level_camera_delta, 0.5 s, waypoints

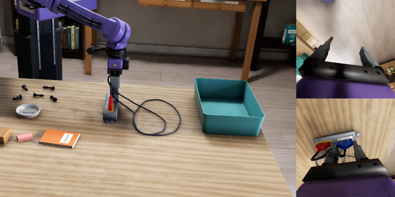R -72 667 1357, 1 100 0, 0 0 100, 47. L 249 434 1944, 0 100 0, 66 0 75, 94. Camera 736, 3 46 89, 100 -7 0

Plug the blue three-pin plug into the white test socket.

R500525500501499500483 L500500499500500500500
